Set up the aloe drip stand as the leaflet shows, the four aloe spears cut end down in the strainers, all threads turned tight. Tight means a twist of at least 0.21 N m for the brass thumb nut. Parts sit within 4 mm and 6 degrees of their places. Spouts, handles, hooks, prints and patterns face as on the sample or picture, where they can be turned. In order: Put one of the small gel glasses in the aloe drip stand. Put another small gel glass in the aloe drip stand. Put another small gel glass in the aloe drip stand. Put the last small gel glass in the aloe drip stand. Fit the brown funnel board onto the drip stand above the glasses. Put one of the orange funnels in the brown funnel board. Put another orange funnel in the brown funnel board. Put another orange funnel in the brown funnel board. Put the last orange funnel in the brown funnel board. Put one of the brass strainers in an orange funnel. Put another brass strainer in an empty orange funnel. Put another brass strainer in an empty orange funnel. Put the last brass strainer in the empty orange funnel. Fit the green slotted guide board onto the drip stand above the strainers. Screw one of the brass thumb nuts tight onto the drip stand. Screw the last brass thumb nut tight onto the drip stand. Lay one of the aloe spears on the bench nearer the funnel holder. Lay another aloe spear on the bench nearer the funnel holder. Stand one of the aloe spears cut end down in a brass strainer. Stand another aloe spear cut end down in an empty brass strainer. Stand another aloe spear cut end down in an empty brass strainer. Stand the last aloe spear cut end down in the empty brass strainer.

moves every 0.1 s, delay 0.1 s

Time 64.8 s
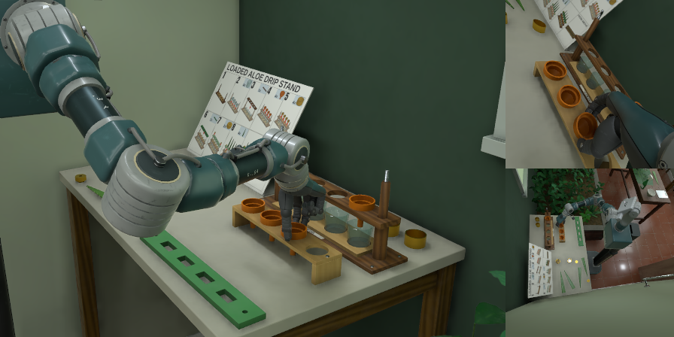C520 R521632518500600500545500590046t515515624i524576625m507576626r490540561l479539555e463576431

R499480501r500501497l500500498
R499474501
R500468502r500501498l500501498
R502463504
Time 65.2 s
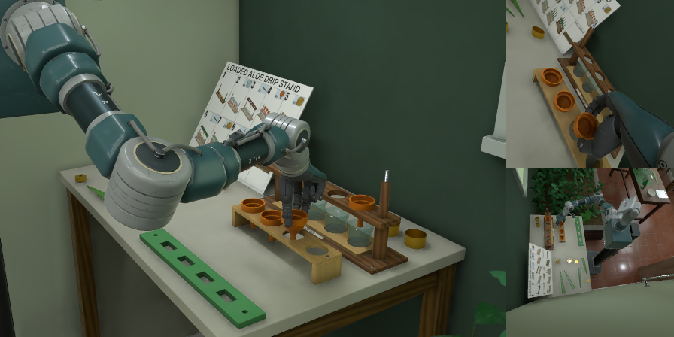C520 R522623518500600500545500590046t515515624i524576625m507576626r490541558l479539553e464573429

R508459510
R516457517r499501499l500501499
R525463526
R531473532
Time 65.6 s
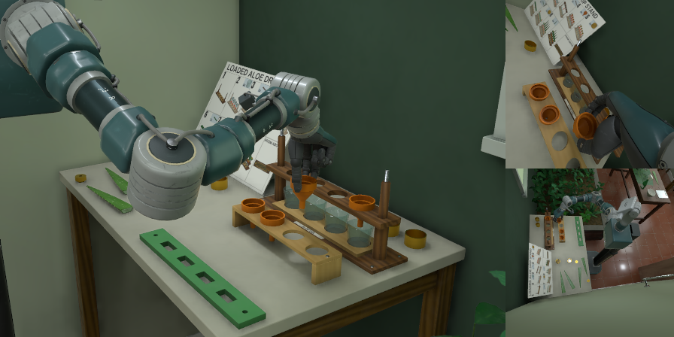C520 R527606523500600500544500590046t515515624i524576625m507576626r490542557l478541552e470571433

R534483536
R534492535
R527505528
R518515519
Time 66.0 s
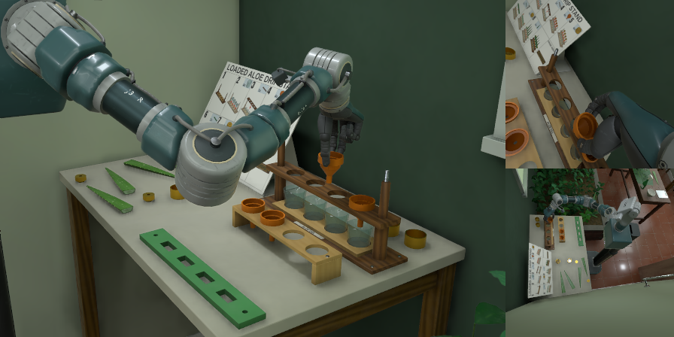C520 R542600538499600500544500590046t515515624i524576625m507576626r490542556l478541551e483575453

R508517509500501499500
R502514503
R499508501
hold
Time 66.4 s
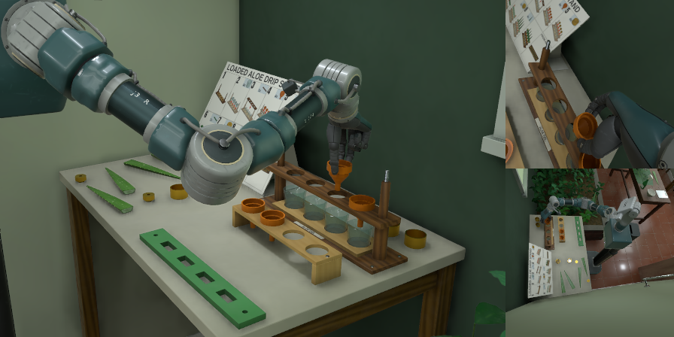C520 R546607542499600500545500589046t515515624i524576625m507576626r490542556l478541551e484578460

hold
R498502500500500498500
R498506499500500497500
R498514498
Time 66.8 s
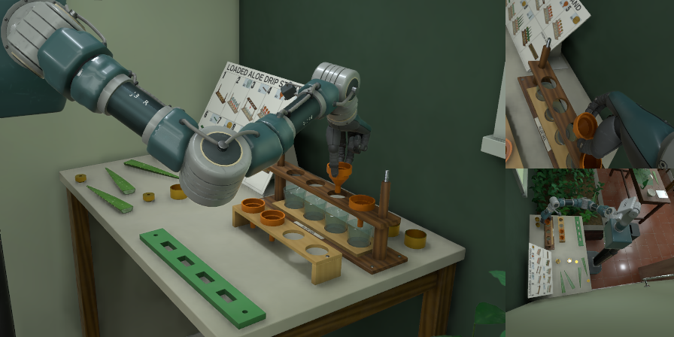C520 R546608542501600500545499589046t515515624i524576625m507576626r490542556l478541551e484578459

R498521499
R499523501
R499520501
R498515500
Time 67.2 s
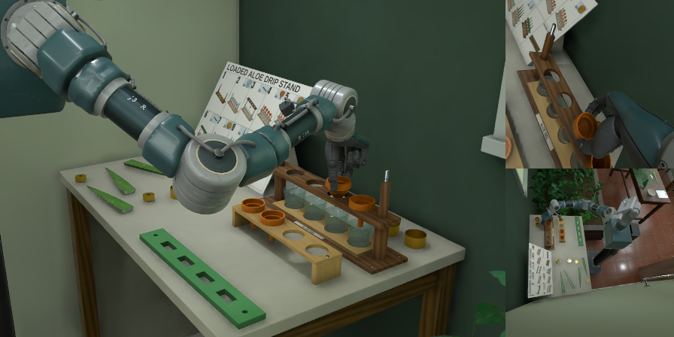C520 R546617542502600500545499589046t515515624i524576625m507576626r490542556l478541551e482581459

R498508500
R498503500
hold
R499501500
hold
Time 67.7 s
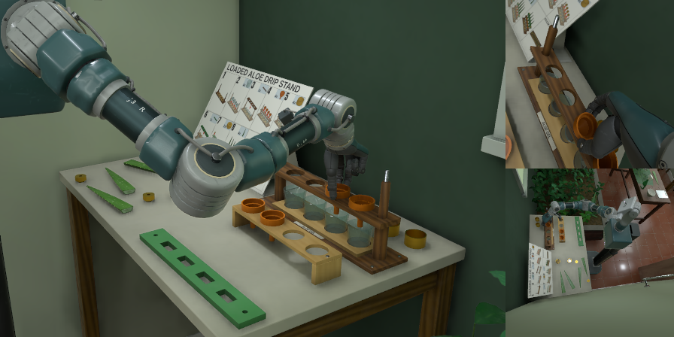C520 R546620541502600501545498589046t515515624i524576625m507576626r490542556l478541551e481583459

Rt501509499i500495499m499495498r500501499
R499500500t500503500i500498500m500498500r500501500
Rt500499500i500501500m500501500r500499500
Rt500499500i500502500m500502500r500499500
R499498501t500499500i500503500m500502500
R499494501t500498500i500503500m500503500
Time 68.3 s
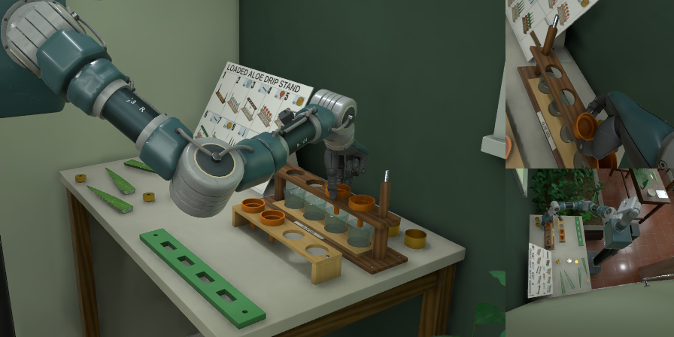C520 R546620541502600500545499589050t515512624i524577625m506577626r490542556l478541551e481583459

R498489501t500495500i500506500m500507500r500500502l500499501
R495481499t500490500i500511500m500512500r500499504l501498503
R489477498t500492500i500510500l501498505
R476485495t500496500r500499506
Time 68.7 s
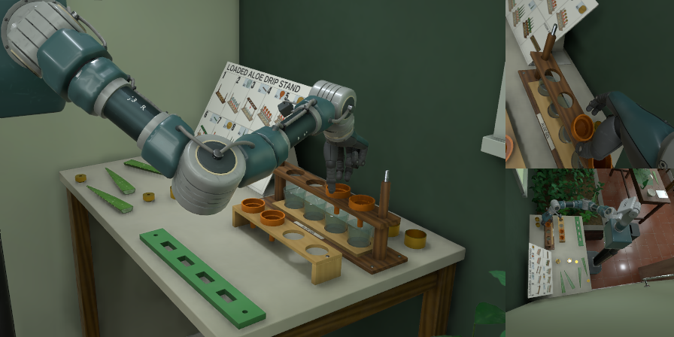C520 R545614541502600500545499589066t515505624i524587625m506587626r490541559l478540553e481581458

R462497492500500501500
R454506490r500500504l500500502
R452510490500500501500r500500502
R453512490r500500502l500500502
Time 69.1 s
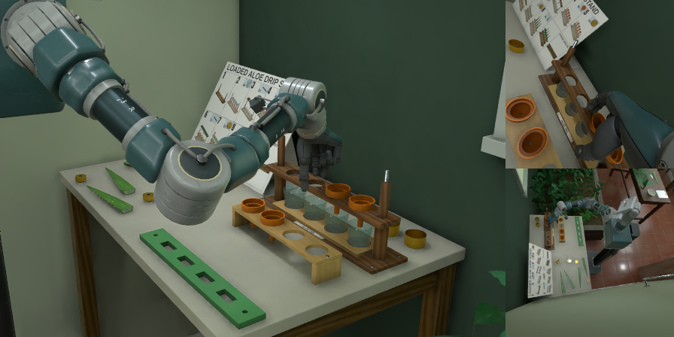C520 R529614537502600500545499589072t515503624i524590625m506590626r490540564l478539557e476580449

R456513491
R467517493500499501500l501500502
R478520496
R489518498500500501500
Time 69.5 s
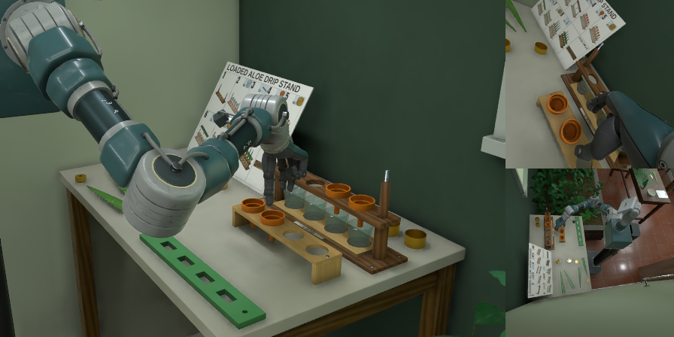C520 R514619534501600500545499589072t515503624i524590625m506590626r490540566l479539559e468580438

R495513500
R498506501
hold
R499499500
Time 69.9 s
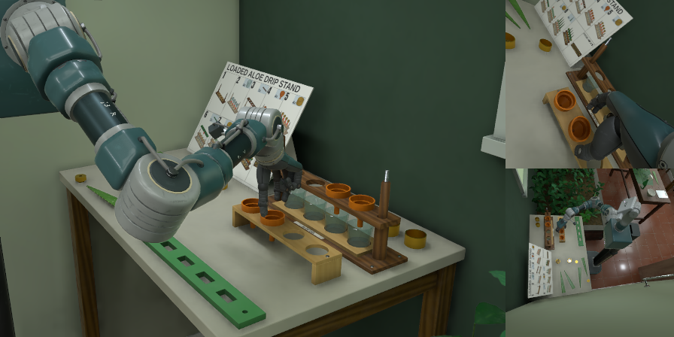C520 R511625533500600501545499589072t515503624i524590625m506590626r490540566l479539560e466581437

hold
R499500500t500503500i500497500m500497500
R499503501t500505500i500495500m500495500
R499507502i500495500m500495500
R499512502t500505500i500495500m500495500
R499515502t500504500i500495500m500495500
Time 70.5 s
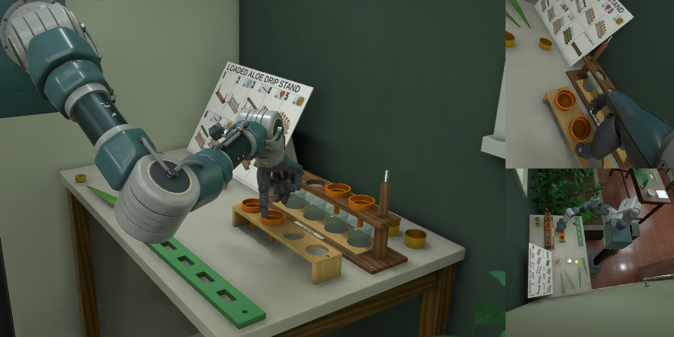C520 R511627534500600501545499589063t515507624i524586625m506586626r490540566l479539560e465582437

R499513501t500504500i500495500m500495500
R498509501t500504500i500495500m500495500
Rt500504500i500495500m500495500
Rt500504500i500495500m500495500
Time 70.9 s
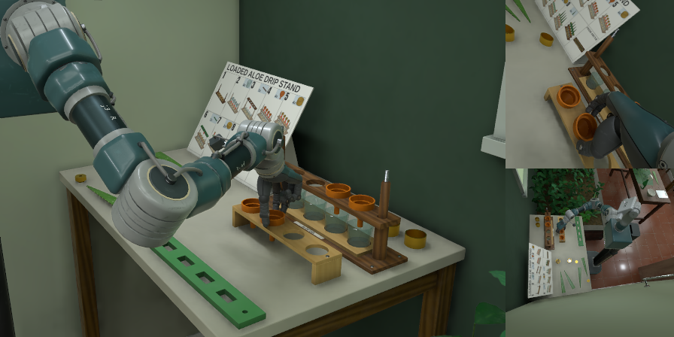C520 R511632534500600501545500589053t515512624i524580625m506580626r490540566l479539560e464584438

R499500500499500500500t500499500i500495500m500495500
Ri500499500m500495500
Rt501504500i500499500m500499500
Rt501511499i499498499m500498499r500500498l500500498
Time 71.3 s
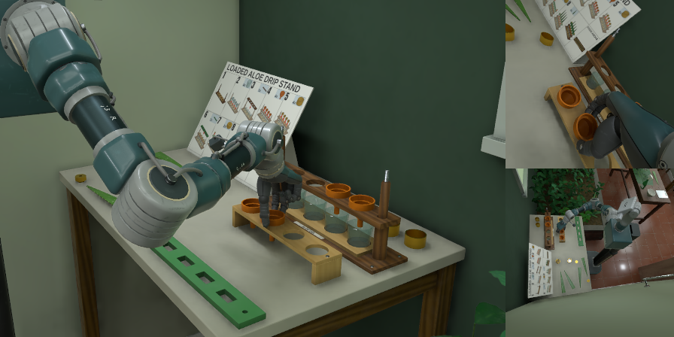C520 R511632534500600500545500590049t515511624i524575625m506576626r490540566l479539560e464584438

Rt501515498i499495499m500497498r500500497
Rt500513499m500496499l501500497
Rt500512499i499492499m500494499r500500497
Rr500500497l501501497
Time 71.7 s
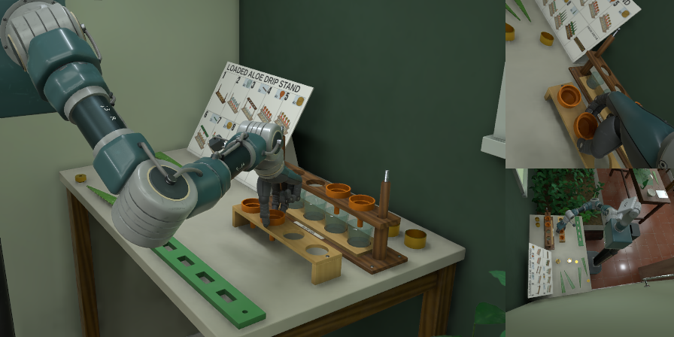C520 R511632534500600500545500589046t515515624i524576625m506576625r490540564l479539557e464584438

Rr500500497
R499495500
R499490500i500493499r500501497l500500498
R499482501
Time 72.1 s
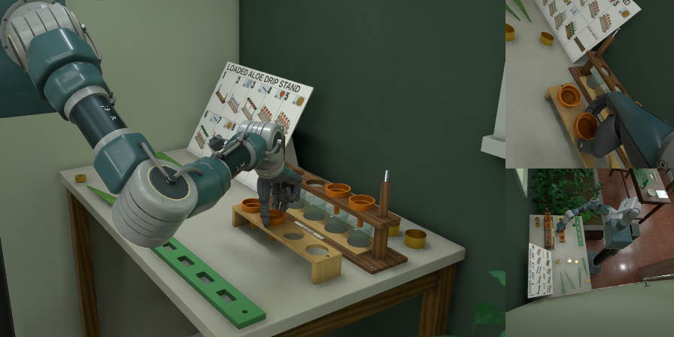C520 R511632534500600500545500589046t515514624i524575625m506576625r490540560l479540554e465584438

R498477501
R499473502r500501498l500501498
R501470503
R507466509
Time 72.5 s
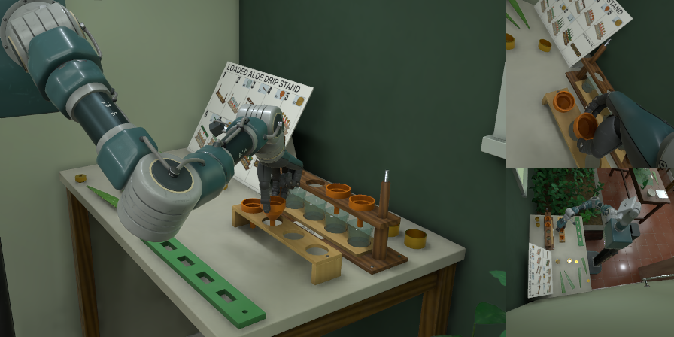C520 R511623534500600500545500589046t515514624i524575625m507576625r490541558l479540552e467581438

R515464516r499501499l500501499
R524471525
R530481531
R532489534
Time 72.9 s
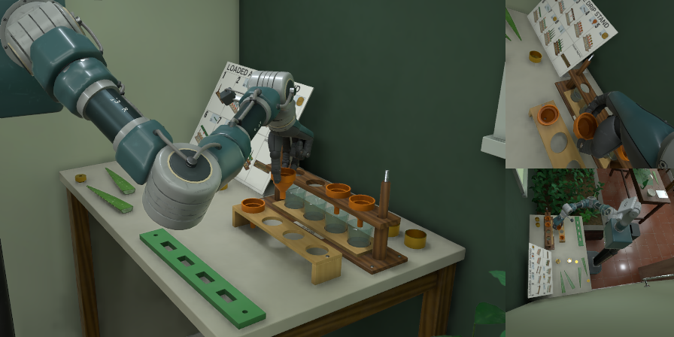C520 R518609540500600500545500589046t515514624i524575625m507576625r490542556l478542551e475580446

R531493532
R526496527
R520497521
R512501514
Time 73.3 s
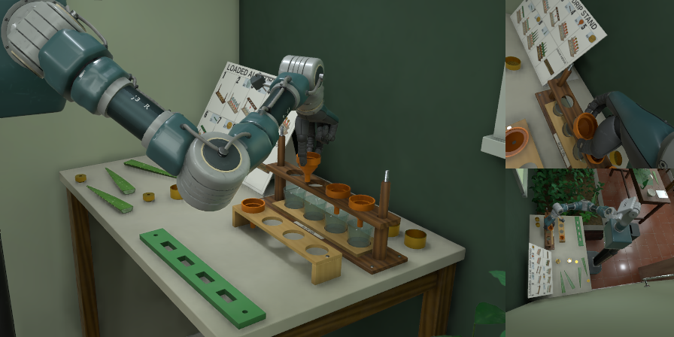C520 R532606554499600500544501590046t515514624i524575625m507576625r490542556l478542551e484581464

R505505507
R501505502
hold
hold
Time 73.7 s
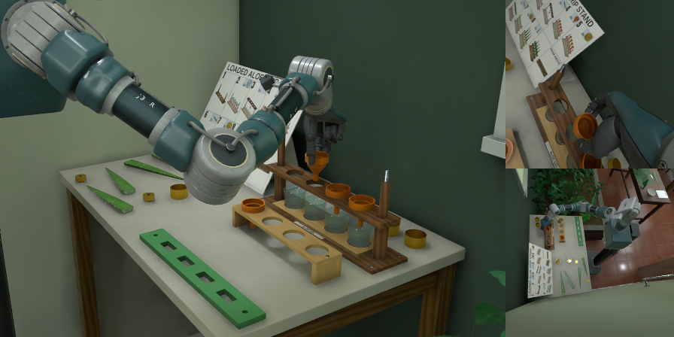C520 R536607558500600500544500590046t515514624i524575625m507576625r490542556l478542551e485582469

hold
R498504500
R498509499
R498516499
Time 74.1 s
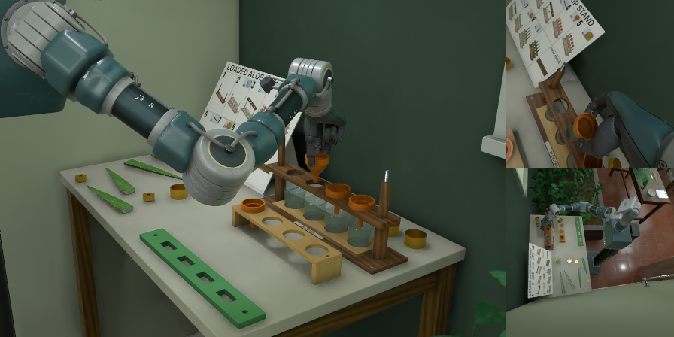C520 R536608558500600500544500590046t515514624i524575625m507576625r490542556l478542551e485582468

R499521499
R499521500
R498517501
R498512501
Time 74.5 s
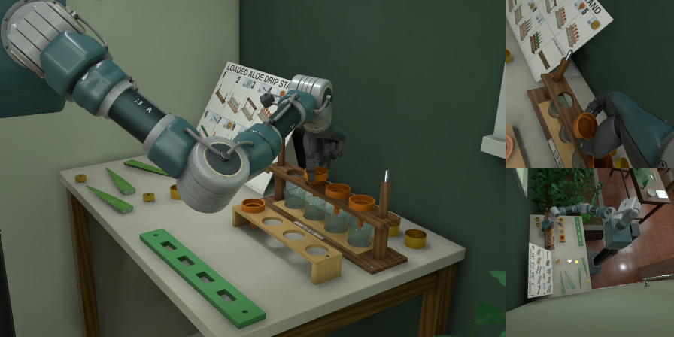C520 R536617557500600500545500590046t515514624i524575625m507576625r490542556l478542551e483585468

R498508500
R499504500
hold
hold
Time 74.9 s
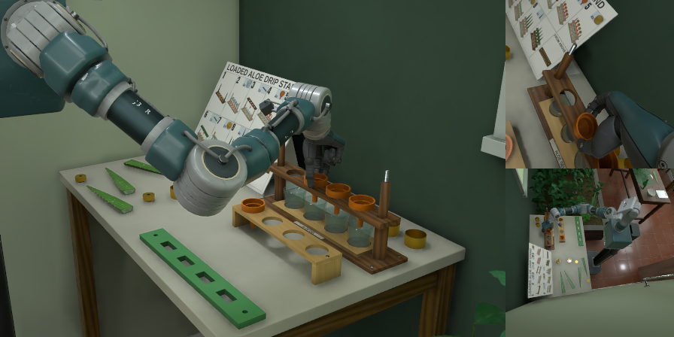C520 R536620557500600500544500590046t515514624i524575625m507576625r490542556l478542551e482586468

R498500501t501509499i499495499m500496499
R498499501t500503500i500498500m500499500
Rt500499500i500501500m500501500
Rt500499500i500502500m500502500
R499494500t500499500i500502500m500502500
R498489500t500498500i500503500m500503500
R496481500t500495500i500506500m500506500r500499501l500499501
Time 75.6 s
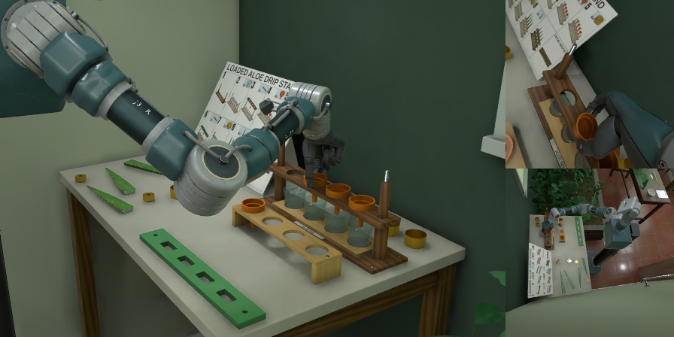C520 R536619557500600500544500590050t515512625i524577625m507578625r490542556l478542551e482586468

R490477498t500490500i500512500m500511500r500499504
R476485495t500493500m500510500l501498505
R462497491r500499507l501499504
R453507489i499502500
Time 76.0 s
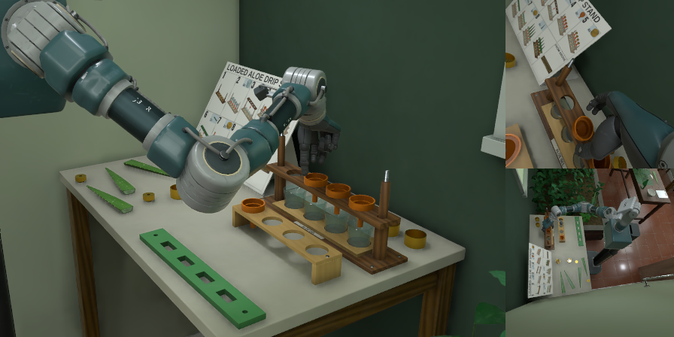C520 R531612556500600500545500590069t514504625i524588625m507588625r490541559l478540553e482584465

R452510489r500499505l500500502
R453512490r500500502
R457513491l500500502
R467517493r500500501
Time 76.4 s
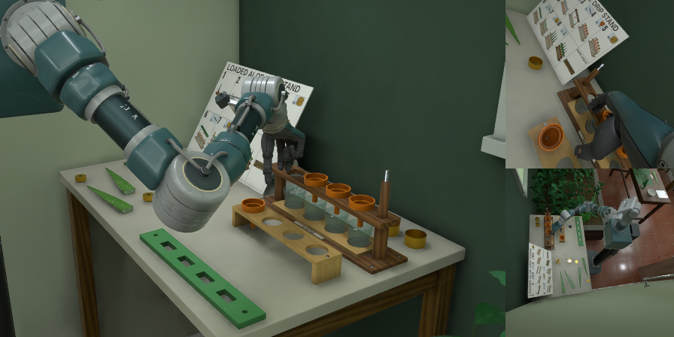C520 R511616551501600500545500589072t514503625i524590625m507590625r490540565l478540557e474587454

R479520495l500500502
R489518498
R495513500
R498507501l501500501
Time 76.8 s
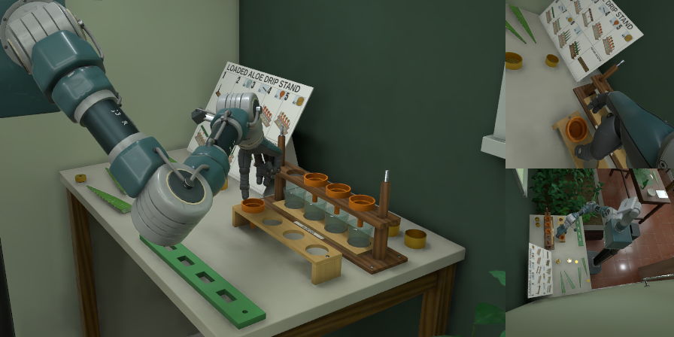C520 R501623549500600500545500589072t514503625i524590625m507590625r490540566l478540559e469590449

hold
hold
hold
R499502501t501504500i500494500m500495500
R499507502
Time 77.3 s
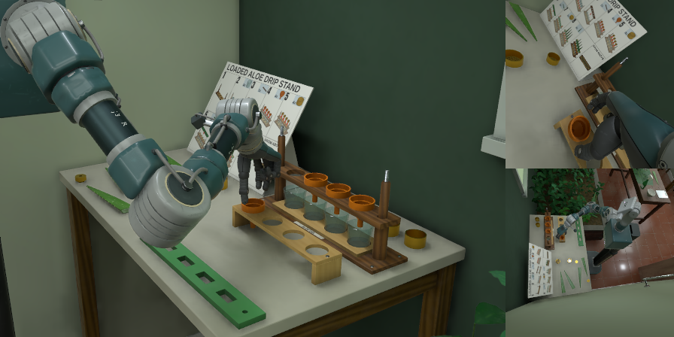C520 R501625549500600500545500590072t514503625i524590625m507590625r490540566l479539559e468590449

R499512502t500504500i500495500m500495500
R499515501t500504500i500495500m500495500
R499513501t500504500i500495500m500495500
R498509501t500504500i500495500m500495500
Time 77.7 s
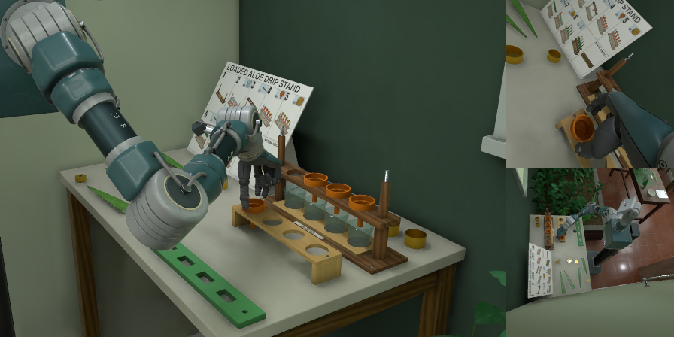C520 R501630550500600500545500590061t515508625i523583625m507584625r490540566l479539559e467592449

R498505500t500504500i500495500m500495500
R499501500t500504500i500495500m500495500
Rt500504500i500495500m500495500
Rt500499500i500495500m500495500
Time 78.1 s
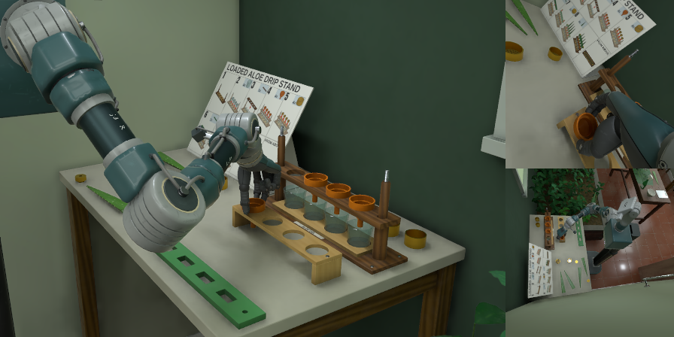C520 R501632550500600500545500590050t515512625i524578625m507578625r490540566l479539559e466593449

Rt500501500i500499500m500499500
Rt500507499i500498499m500498499r500500498l500500499
Rt501513499i500497500m500497499r500500497l500500497
Rt501513499i499496500m500496499
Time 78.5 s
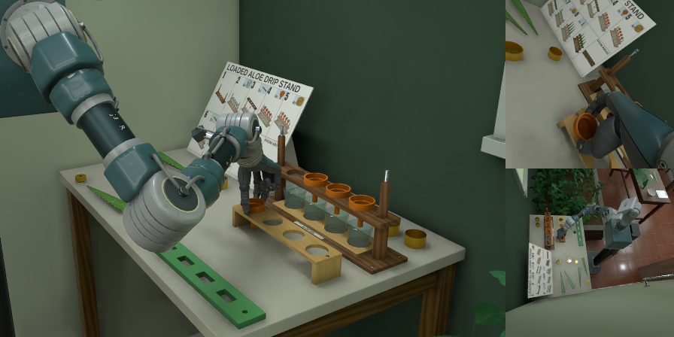C520 R501632550500600500545500590048t515513624i524576625m507576625r490540566l479540559e466592449

Rt501513499i499494500m499494499r500500497l501500497
Ri499493499m499493499r500500497
R499500501r500500497l501501498
R499495500r500500497l500500498
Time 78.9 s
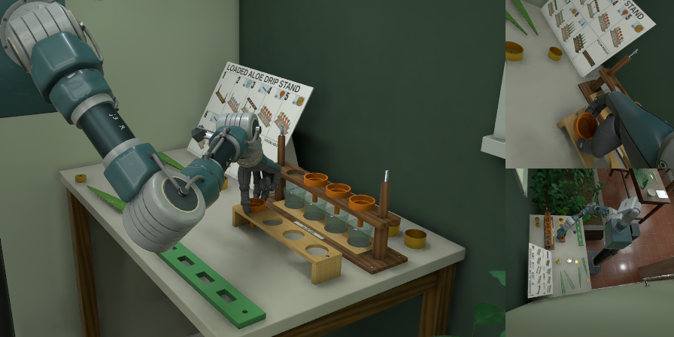C520 R501632550500600500545500590046t515514625i524576626m506576625r490540562l479540555e466592449

R499488500
R499479501r500501497l500500498
R498473501
R499467502
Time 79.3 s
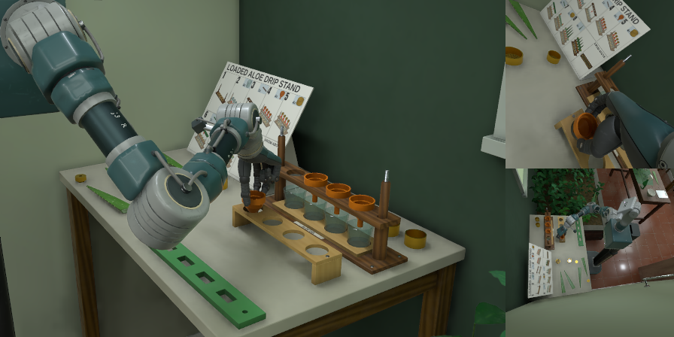C520 R501626550500600500545500590046t515514625i523576625m506575625r490540559l479540553e467591449

R501462503t500512498r500501498l500501499
R505455507
R511451512
R520458522r500502499l500501499
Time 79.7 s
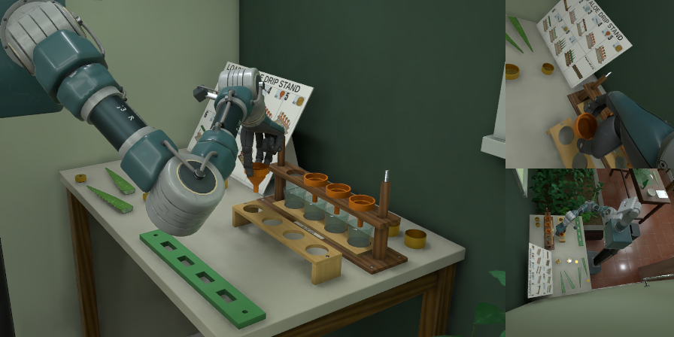C520 R503609551500600500545500590046t515514624i523575625m506575625r490541557l478541552e473587452

R529472530
R534490535
R535505535
R530513530
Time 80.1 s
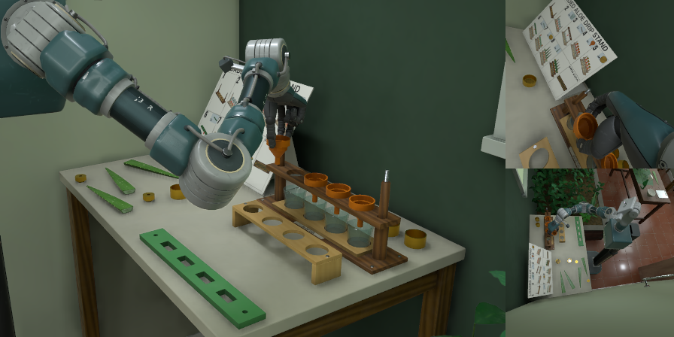C520 R516599565499600500544501590046t515514624i523575625m506575625r490543556l478542551e484584468

R523515524
R513514515
R505512507
R501507501
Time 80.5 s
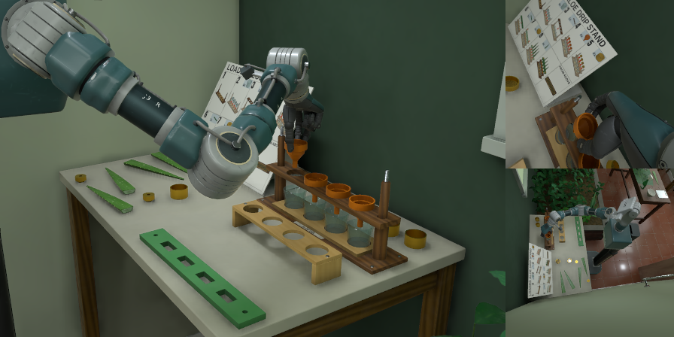C520 R525605573500600500544501590046t515514624i523575625m506575625r490543556l478542551e486584479

R499503500
hold
hold
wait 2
R498504500
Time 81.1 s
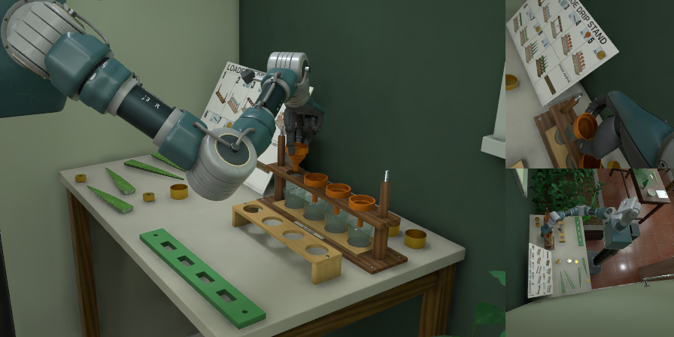C520 R526607573500600500544500590046t515514624i523575625m506575625r490543556l478542551e486585480

R498510500
R499517500
R499521501
R498521501
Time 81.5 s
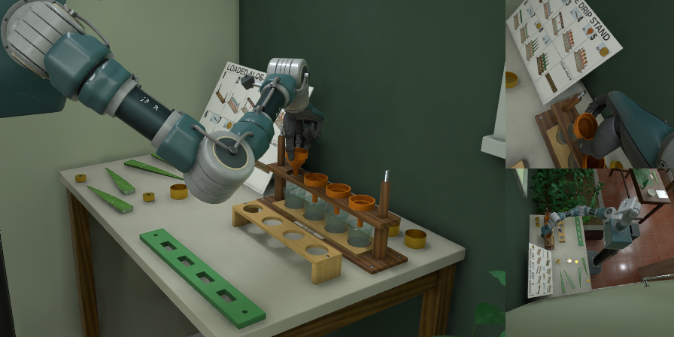C520 R526611573500600500544500590046t515514624i523575625m506575625r490543556l478542551e484586479

R498517501
R499512500
R499508500
hold
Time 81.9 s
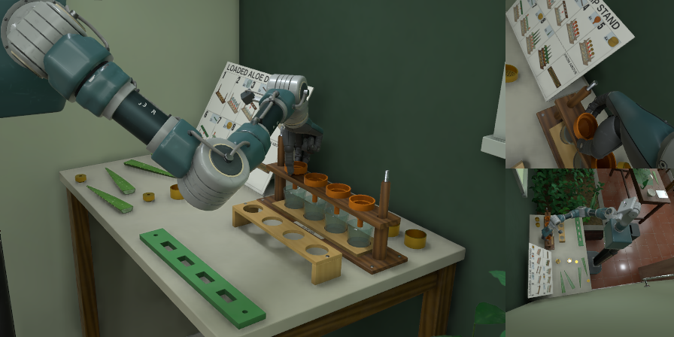C520 R526619573500600500544500590046t515514624i523575625m506575625r490543556l478542551e482589479

hold
hold
Rt500509499i500495499m501495499
Rt500503500i500498500m500498500
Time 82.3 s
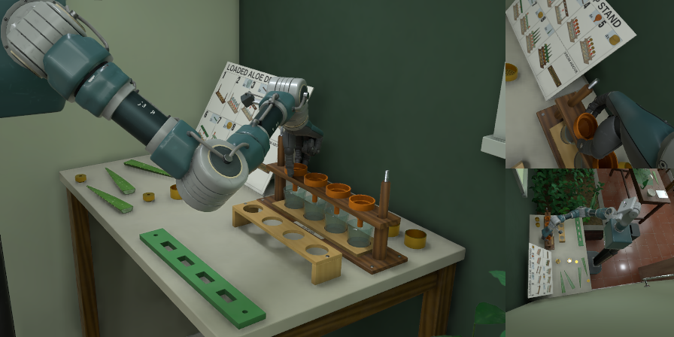C520 R526620573500600500544500590046t515514624i523575625m506575625r490543556l478542551e482589478

Rt500499500i500501500m500501500
R499498500t500499500i500502500m499502500
R499494500t500499500i500503500m500503500
R499487501t500498500i500503500m500503500
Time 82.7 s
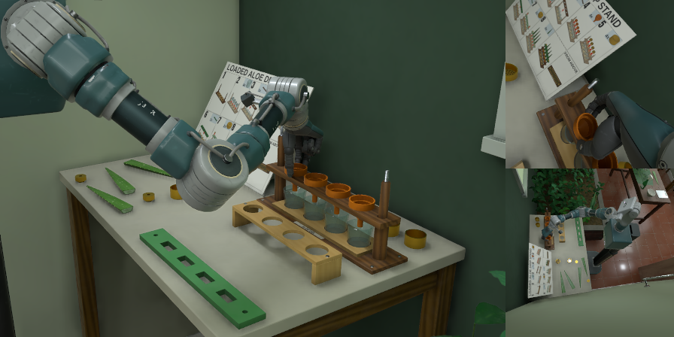C520 R526619573500600500544500590050t515512624i524577625m506577625r490543556l478542551e482589478

R498477501t500495500i500507500m500507500r500499501l500499501
R496468502t500495500i500508500m500508500r500499502e510487502
R492459505t500497500r500498506l501498505
R487454510r500499504l501499503
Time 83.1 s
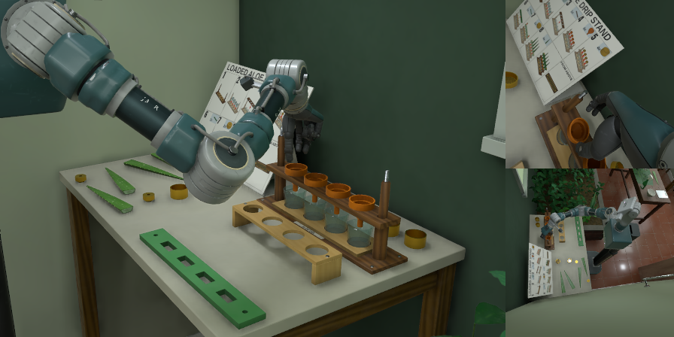C520 R525608574500600500545500590062t515507624i524585625m506585626r490542557l478541552e485586479

R477459518l501499506
R467469525r500498503
R460486530r500498503l500499504
R457500532r500499503
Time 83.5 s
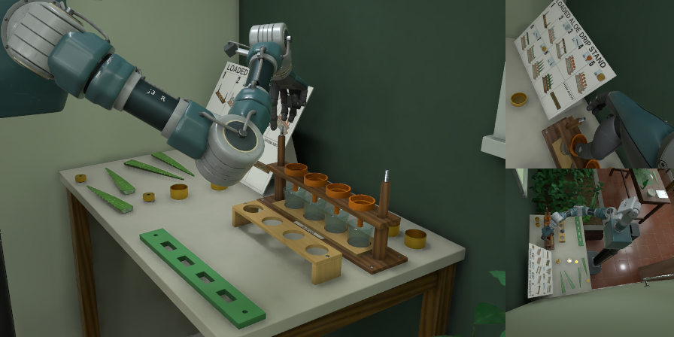C520 R514593582500600500545500590064t515507624i524586625m506586625r491540563l479539558e489581487

R457512532
R458518531r500501501
R459524529r500501501
R461528528
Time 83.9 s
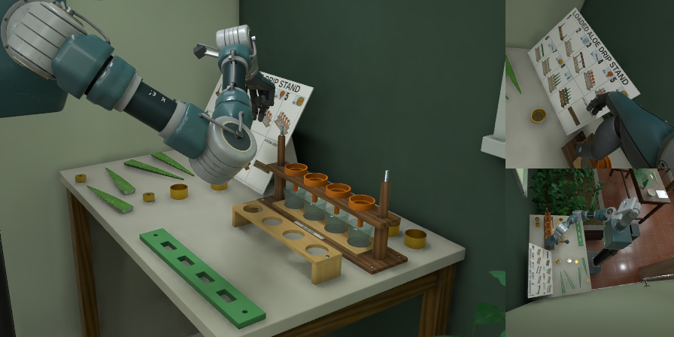C520 R496599596500600500544500590064t515507624i524586625m506586625r491540565l478539560e485585498

R465534525r499500501
R470540522
R477545517
R483546513
